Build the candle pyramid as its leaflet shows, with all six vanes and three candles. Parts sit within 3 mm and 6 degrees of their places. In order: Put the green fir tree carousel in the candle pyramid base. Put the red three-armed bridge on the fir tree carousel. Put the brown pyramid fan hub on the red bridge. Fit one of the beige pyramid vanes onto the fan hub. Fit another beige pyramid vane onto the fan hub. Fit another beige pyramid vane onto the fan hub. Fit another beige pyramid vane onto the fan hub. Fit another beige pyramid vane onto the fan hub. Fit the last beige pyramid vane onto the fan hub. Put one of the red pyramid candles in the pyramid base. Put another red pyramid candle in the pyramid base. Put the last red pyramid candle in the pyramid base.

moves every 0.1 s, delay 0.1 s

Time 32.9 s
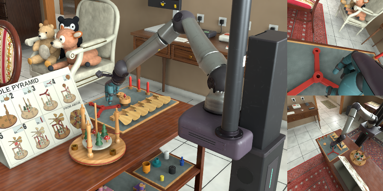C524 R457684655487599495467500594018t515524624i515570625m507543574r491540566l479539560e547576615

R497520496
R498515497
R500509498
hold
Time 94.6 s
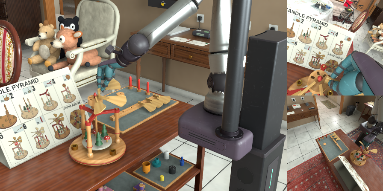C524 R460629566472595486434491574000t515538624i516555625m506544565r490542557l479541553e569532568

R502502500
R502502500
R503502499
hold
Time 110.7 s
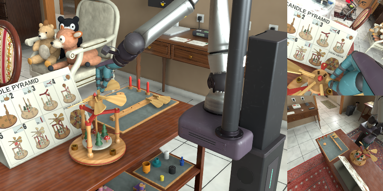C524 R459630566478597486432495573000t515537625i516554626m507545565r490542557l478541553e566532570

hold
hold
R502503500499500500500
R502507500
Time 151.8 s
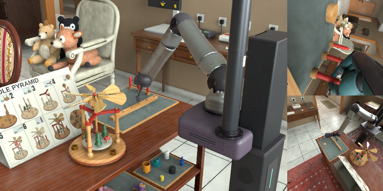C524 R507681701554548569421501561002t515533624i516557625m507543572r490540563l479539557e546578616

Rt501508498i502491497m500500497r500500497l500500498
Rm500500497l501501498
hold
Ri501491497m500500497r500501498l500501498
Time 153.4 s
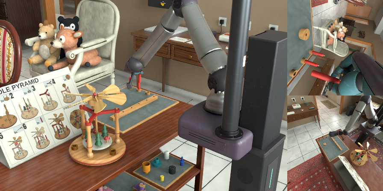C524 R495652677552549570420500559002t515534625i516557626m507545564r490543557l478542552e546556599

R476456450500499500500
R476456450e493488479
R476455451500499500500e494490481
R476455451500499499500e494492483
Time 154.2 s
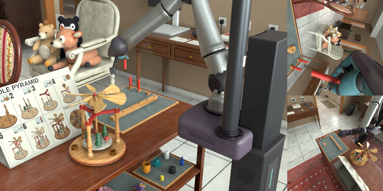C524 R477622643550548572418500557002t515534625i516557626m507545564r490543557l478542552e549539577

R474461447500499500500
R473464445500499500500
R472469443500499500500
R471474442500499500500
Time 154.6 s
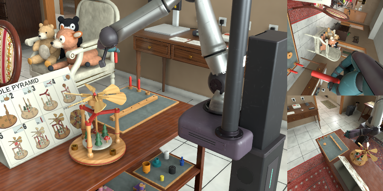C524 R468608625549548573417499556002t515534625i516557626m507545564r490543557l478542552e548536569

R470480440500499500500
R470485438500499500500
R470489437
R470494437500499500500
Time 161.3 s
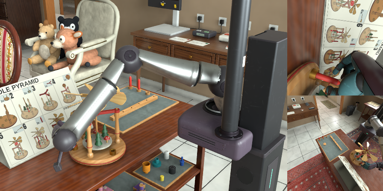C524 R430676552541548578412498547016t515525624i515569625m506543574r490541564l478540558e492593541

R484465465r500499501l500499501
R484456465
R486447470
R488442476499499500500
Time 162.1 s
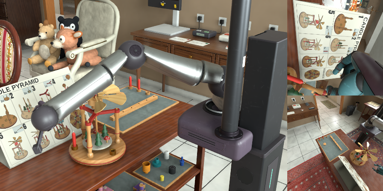C524 R420645536538548579410499544016t515525624i515569625m506543574r490540566l479539559e495584531

R495449537498487501500
R502455545498489500500
R511463551498493500500
R519471555498497501500
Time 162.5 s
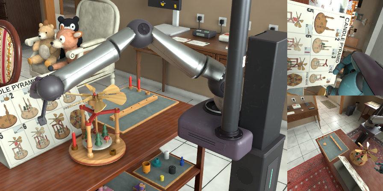C524 R417627547526550583405499531016t515525624i515569625m506543574r490540566l479539559e503568542

R526478557497501501500
R530484558497504501500
R534488558498507500500
R535492556498508500500
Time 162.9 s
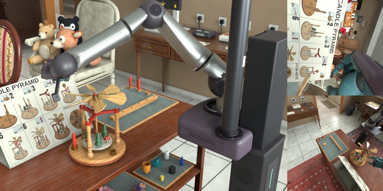C524 R423619567524553582404499529016t515525624i515569625m506543574r490540566l479539559e513555555

R534494552498509500500
R531495546498508501500
R524496535499506501500
R517498523499504500500
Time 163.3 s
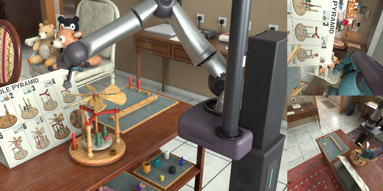C524 R434616585532554578408499538016t515525624i515569625m506543574r490540566l479539559e523549563

R510499512
hold
R503500501
hold
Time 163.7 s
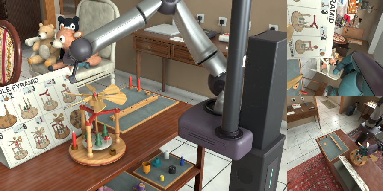C524 R438616591534555576409500541016t515525624i515569625m506543574r490540566l479539559e527547565

hold
B500497500
B501488501
B502476503
B504464504
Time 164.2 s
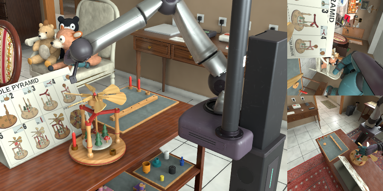C524 R439616592535555576409500541016t515525624i515569625m506543574r490540566l479539559e528547567

B505453505
B506445506
B506440506
B506437506
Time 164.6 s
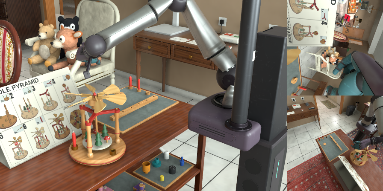C524 R450616606533555577408500540016t515525624i515569625m506543574r490540566l479539559e539547581

B507436507
R502500499 B507439507
B506444506
B505451505
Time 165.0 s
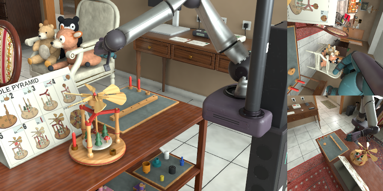C524 R465616625532555577408500538016t515525624i515569625m506543574r490540566l479539559e554547602

B504461504
B502472503
B501485502
hold
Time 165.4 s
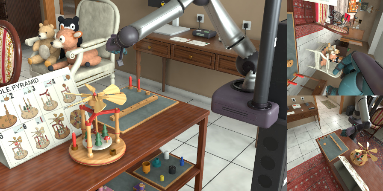C524 R475616638531555578407500537016t515525624i515569625m506543574r490540566l479539559e564547616

hold
hold
hold
hold
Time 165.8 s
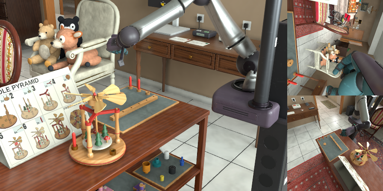C524 R475616637531555578407500537016t515525624i515569625m506543574r490540566l479539559e565547616

hold
hold
R504504504
R505509510
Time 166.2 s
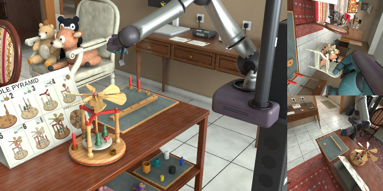C524 R475616638531555578407500537016t515525624i515569625m506543574r490540566l479539559e565547616

R508519520
R510528529499499501500
R512536537498499501500
R513541543498498501500
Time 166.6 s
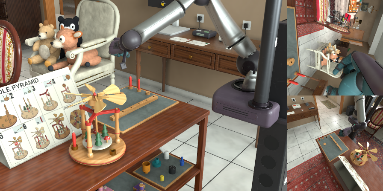C524 R477623645530555578407499536016t515525624i515569625m506543574r490540566l479539559e565547619

R514544545498498501500
R515545546498498501500
R515545546498498501500
R515545546498498501500
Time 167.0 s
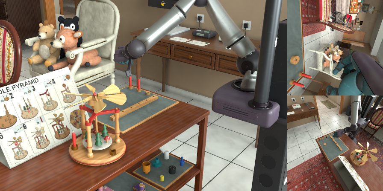C524 R481637660528557577406499535016t515525624i515569625m506543574r490540566l479539559e566550626

R515545546
R515545546498498501500
R515545546
R515545546498498501500e491536536
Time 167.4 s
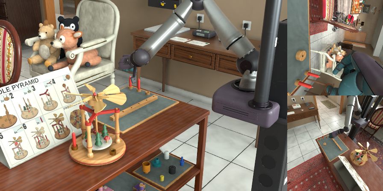C524 R485653676526559577406500533016t515525624i515569625m506543574r490540566l479539559e565555634

R514545546498498501500
R515543546
R515539543498499500500
R514532539
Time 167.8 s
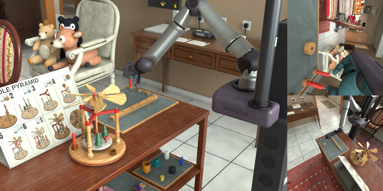C524 R489668692525560576405500531016t515525624i515569625m506543574r490540566l479539559e564563644

R512523530
R509515521
R506508512
hold
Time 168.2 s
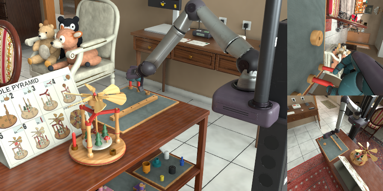C524 R492675702525561575405500531016t515525624i515569625m506543574r490540566l479539559e564569650

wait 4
R501500499
hold
hold
R503504502501500501500
R504507505502500501500
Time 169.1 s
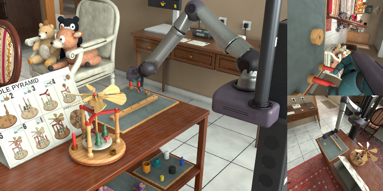C524 R492676703525561575405500531016t515525624i515569625m506543574r490540566l479539559e564570650

R507511511504500500500
R508512515504500500500
R508512516504500500500e494526513
R507508513
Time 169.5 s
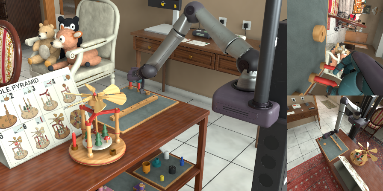C524 R494679706524559577405499531016t515525624i515569625m506543574r490540566l479539559e563572652

R505504508
hold
hold
Rt501505500i500495500
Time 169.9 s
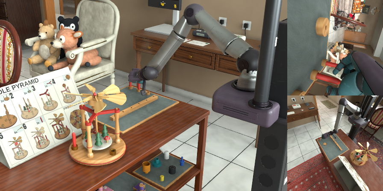C524 R495680710524557578405498531016t515525624i515569625m506543574r490540566l479539559e564575654

hold
Rt500505500i500495500
Rt500504500i500495500
Rt500504500i501495500
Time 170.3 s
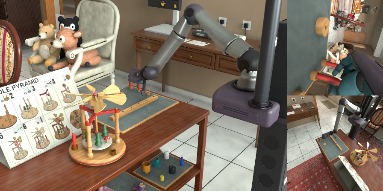C524 R495680710524557579405498531009t515530624i515565625m506543574r490540566l479539559e564575654

Rt500504500i501495500
Rt500504500i501495500
Rt500502500i500496500
Rt500504498i500496498m500500499
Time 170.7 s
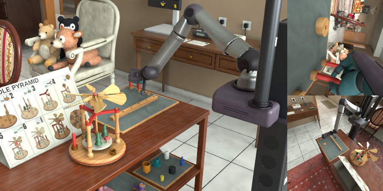C524 R495680710524557579405498531003t515533625i516560626m506543574r490540566l479539559e564575654

R502501500t501507497i501493497m500500497r500500497l500500498
hold
Rt501508498i501493498m500500497r500500497l501500497
Rm500500497r500500497
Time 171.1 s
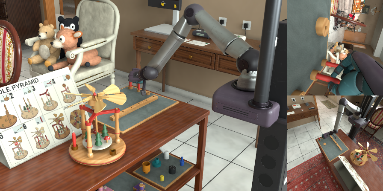C524 R495680710524557579405498531002t515534624i516558625m506543572r490540564l479539558e564575654

Rm500500497l501501498
Rm500500497r500500497l500500498
hold
Rt500507498m500500497r500501498l500501498
R502497499
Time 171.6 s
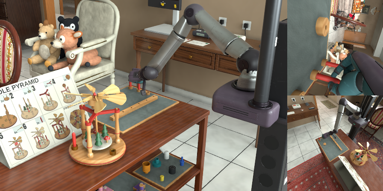C524 R495680710524557579405498531002t515534624i516558625m506544568r490540560l479539554e564575654

R502491499
R502484496500499500500m500501498r500501499l500501499
R503481490499498500500
R504482478498495499500
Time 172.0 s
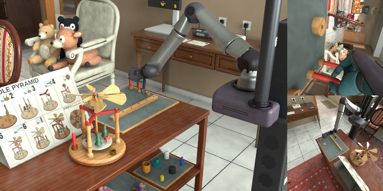C524 R495677710524557579405498530002t515534624i516558625m506544565r490541558l478541553e565573653

R505487463497491498500
R507490448496488497500
R508493437495486496500e503487490
R508493432495485496500e503487489
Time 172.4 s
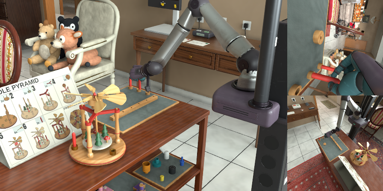C524 R496672697516559579402501520002t515534624i516558625m506545564r490542558l478541552e568565650

R509493430495485495500e502487488
R508493430495484495500e501487486
R509493430495484494500e500488485
R509493430495484494500e499489484
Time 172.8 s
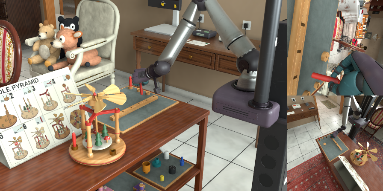C524 R498670673505563577400507501002t515534624i516558625m506545564r490542558l478541552e571557644

R508492429496484494500e498489483
R508493429496484495500e496491483
R506494429497484495500e494493483
R505494430497484496500e492495484
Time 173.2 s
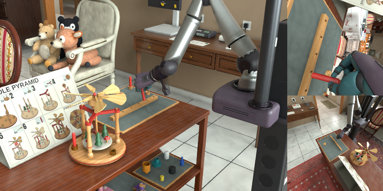C524 R500667649495567574403513481002t515534624i516558625m506545564r490542558l478541552e573550636

R503495430498484496500e490498485
R502496430499484498500
R500497429499484499500
R498497430499484501500
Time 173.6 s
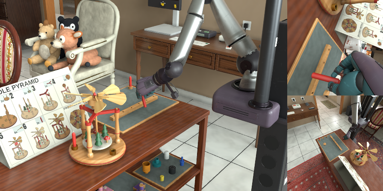C524 R500666625483568571409516463002t515534624i516558625m506545564r490542558l478541552e571547629

R496498429499484502500e479510488
R494499430500484503500e476514490
R491500430500484504500e473518490
R490501431500484505500e472520489
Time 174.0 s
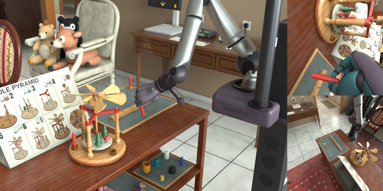C524 R498665601469568566417514446002t515534624i516558625m506545564r490542558l478541552e566548622

R489502431500484506500e471521488
R489502431499484506500e472522487
R489501431499484506500e473522486
R489501432499484506500t502507499r500501499
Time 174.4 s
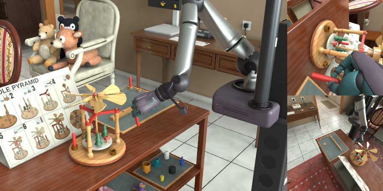C524 R493665577453566559428509432002t515534624i516558625m506545564r490542558l478541552e557554615

R489501432498484507500
R489502433498484506500
R489502434498484506500e479524487
R486503444498486505500e481524492
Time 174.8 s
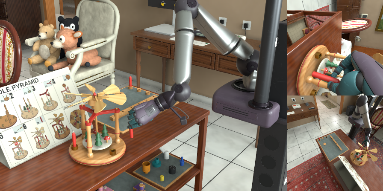C524 R488665554438563548441504419002t516534625i516558625m506545564r490543557l478542552e549560606

R482505458498488505500
R475509479498492503500
R468514498499495502500
R467515511
